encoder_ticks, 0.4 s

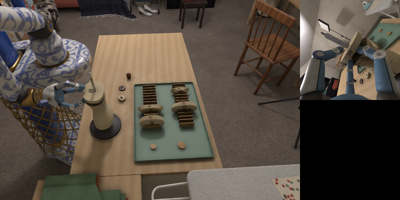R joints 96 51 -5 134 81 95 -4, 258 -290 239, 100 -1 4, 4 1 -100, 39, tips 0 -28 147, 23 13 146, -23 14 146. Torso joints 590. Base. Camera 475 -846 803, 5 66 -75, 100 -8 0
3139,2627,1996,3573,2971,3127,1997,39,0,-28,147,23,13,146,-23,14,146,590,0,0,2048

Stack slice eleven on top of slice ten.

3162,2627,1972,3558,2927,3145,2000,38,0,-27,147,23,13,146,-23,14,146,590,0,0,2048
